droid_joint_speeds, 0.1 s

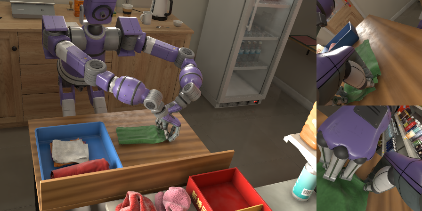R joints 113 -21 -90 29 99 -49 -39, 587 252 24, 12 -2 -99, 17 99 0, 0, tips 15 40 125, 19 53 126, 4 49 126, -13 47 122. L joints 100 66 -77 90 123 -66 -83, 494 254 21, 8 -11 -99, 6 99 -10, 0, tips 12 -37 125, 17 -50 125, 4 -52 126, -12 -47 122. Torso joints 338. Base. Camera 1634 -404 927, -75 41 -52, 39 91 16

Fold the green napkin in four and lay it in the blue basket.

[0.08, 0.12, 0.03, 0.24, -0.01, -0.08, 0.06, 1.00, 0.000, 0.000, 0.000, 0.000, 0.000, 0.000, 0.000, 0.000, 0.000, 0.000, 0.000, 0.000, 0.06, 0.04, 0.05, 0.08, 0.00, -0.06, 0.10, 1.00, 0.000, 0.000, 0.000, 0.000, 0.000, 0.000, 0.000, 0.000, 0.000, 0.000, 0.000, 0.000, 0.000, 0.000, 0.000, 0.00]
